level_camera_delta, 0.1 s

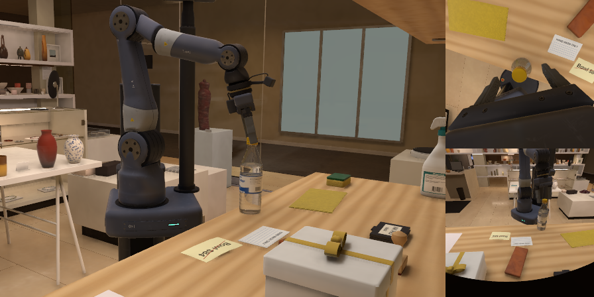R 82 148 1168, 25 97 1, 4 0 -100, 92. Camera 1276, 0 15 99, 100 -2 0

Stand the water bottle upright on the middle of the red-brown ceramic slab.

R496516499503487480499
